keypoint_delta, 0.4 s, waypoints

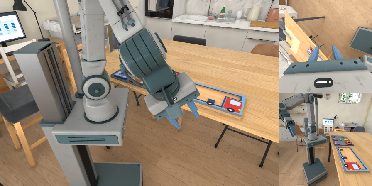R 116 299 322, 50 85 16, -84 52 -17, 45. Base. Camera 555, -1 56 83, 100 2 0

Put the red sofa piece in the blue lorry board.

R611504560442527549470508481 B500500500
